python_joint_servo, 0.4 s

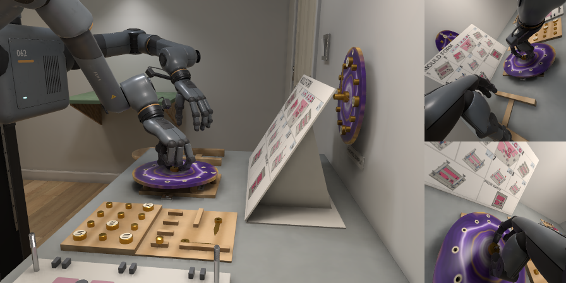R joints 111 45 -124 124 59 -69 139, 527 -81 29, 0 -2 -100, 87 -50 1, 9, tips 14 28 108, 25 62 110, 6 45 64, -14 42 57. L joints 67 87 -70 115 -89 43 -173, 507 156 101, -1 0 -100, -80 60 0, 82, tips 17 3 124, 28 -96 124, 6 -96 125, -17 -96 121. Torso joints 625. Base. Camera 765 -876 313, -17 95 -25, 98 18 0
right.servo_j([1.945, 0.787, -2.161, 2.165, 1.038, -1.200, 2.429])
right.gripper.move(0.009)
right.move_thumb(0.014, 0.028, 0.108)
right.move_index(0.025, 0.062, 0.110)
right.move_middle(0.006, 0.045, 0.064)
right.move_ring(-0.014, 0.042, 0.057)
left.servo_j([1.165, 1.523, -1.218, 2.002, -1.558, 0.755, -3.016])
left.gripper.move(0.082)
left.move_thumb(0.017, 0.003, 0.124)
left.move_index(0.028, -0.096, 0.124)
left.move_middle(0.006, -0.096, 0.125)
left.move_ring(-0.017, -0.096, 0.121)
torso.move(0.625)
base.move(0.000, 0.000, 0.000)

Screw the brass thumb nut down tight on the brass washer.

right.servo_j([1.929, 0.745, -2.115, 2.127, 1.139, -1.276, 2.517])
right.gripper.move(0.000)
right.move_thumb(0.022, 0.043, 0.101)
right.move_index(0.024, 0.047, 0.101)
right.move_ring(-0.013, 0.042, 0.056)
left.servo_j([1.163, 1.525, -1.218, 2.002, -1.556, 0.753, -3.019])
left.move_thumb(0.017, 0.002, 0.124)
